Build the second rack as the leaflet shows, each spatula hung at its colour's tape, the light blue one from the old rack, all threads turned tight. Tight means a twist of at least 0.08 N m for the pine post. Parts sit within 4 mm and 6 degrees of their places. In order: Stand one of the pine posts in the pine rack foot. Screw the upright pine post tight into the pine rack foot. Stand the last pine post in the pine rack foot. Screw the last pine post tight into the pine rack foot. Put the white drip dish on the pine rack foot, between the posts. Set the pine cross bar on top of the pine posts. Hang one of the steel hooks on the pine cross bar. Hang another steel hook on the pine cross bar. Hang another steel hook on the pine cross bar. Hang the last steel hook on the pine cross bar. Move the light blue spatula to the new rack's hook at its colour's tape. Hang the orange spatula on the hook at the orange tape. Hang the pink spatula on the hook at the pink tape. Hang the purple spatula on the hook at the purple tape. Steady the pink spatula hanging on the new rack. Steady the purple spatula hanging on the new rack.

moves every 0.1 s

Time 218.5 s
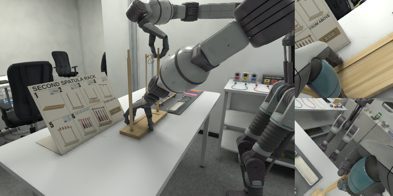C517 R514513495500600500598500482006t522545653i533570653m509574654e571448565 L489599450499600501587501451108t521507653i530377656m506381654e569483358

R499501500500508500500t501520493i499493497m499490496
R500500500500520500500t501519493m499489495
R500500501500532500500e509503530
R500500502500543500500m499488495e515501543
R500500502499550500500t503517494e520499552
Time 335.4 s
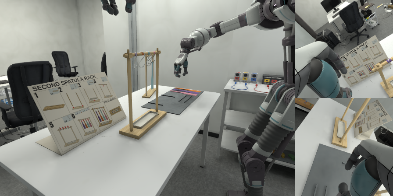C517 R561556555509600502424508435022t524529633i525588635m509554593e654470648 L478471401501600499586498450038t521471653i529413654m506413654e593447331

R509511512499518496500
R510511512499519496500
R509511512499519496500
R509511512499518497500
R510511512499518497500
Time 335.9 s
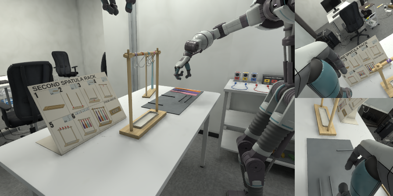C517 R566562561515599495407512465022t524529633i525588635m509554593e662472649 L478471401501600499586498450038t521471653i529413654m506413654e593446331

R511511512499519496500
R510511512499519497500
R510511512500518498500
R511511512500518497500e511502501
R510510511499519497500e509501501
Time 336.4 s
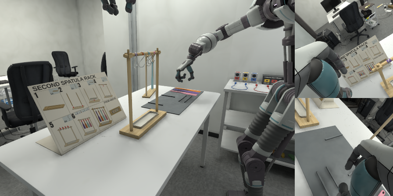C517 R572567568518598487402518499022t524529633i525588635m509554593e669475650 L478470401501600499586498450038t521471653i529413654m506413654e593446331

R509510512499519498500
R511512512500518498500
R511509512500518498500
R511509511500519499500
R511510511501519499500
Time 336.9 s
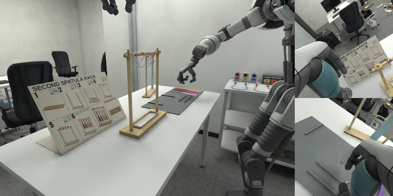C517 R578573574514597480408521533022t524529633i525588635m509554593e675477651 L478471402501600499586498450038t521471653i529413654m506413654e593446331

R511510511501519499500
R510509511501519499500
R510508510502519500500
R511508509502518500500e501504499
R511509509502518500500
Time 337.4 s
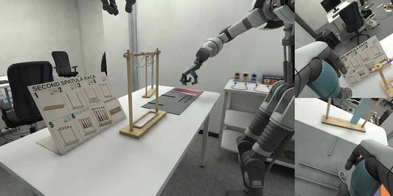C517 R583577579507597477426520564022t524529633i525588635m509554593e678480650 L478471401501600499586498450038t521471653i529413654m506413654e593446331

R511509510502519500500
R511510510502519500500
R510513510502518500500
R509522508501515500500
R506530506501512500500
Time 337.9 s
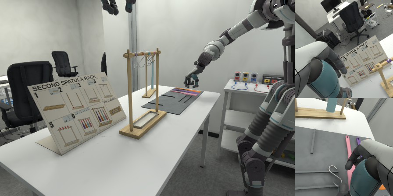C517 R588586585499598478450518584022t524529633i525588635m509554593e679485649 L478471401501600499586498450038t521471653i529413654m506413654e593446331

R503530503501507500500e492514495
R501525501e492510496
R500514500
hold
hold
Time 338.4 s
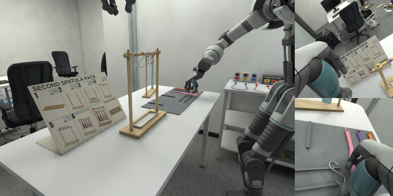C517 R588595585498598479453518587022t524529633i525588635m509554593e676489647 L478470401501600499586498450038t521471653i529413654m506413654e593447331

hold
hold
R499502500499500500500
R499504500
R499505500498500500500
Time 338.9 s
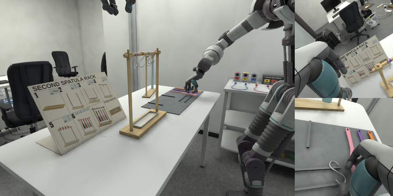C517 R588596585498598478453519586022t524529633i525588635m509554593e676490647 L478471401501600499586498450038t521471653i529413654m506413654e593446331

R499505500
R499505501499500500500
R500505500499500500500
R500504499
R500504499
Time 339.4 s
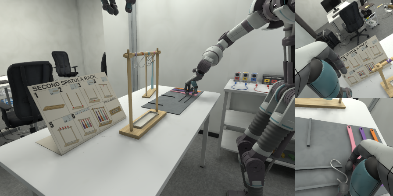C517 R588598585498597476453521586022t524529633i525588635m509554593e676490647 L478471401501600499586498450038t521471653i529413654m506413654e593447331

R500504499
R500503499
R499503499
R499504499
hold
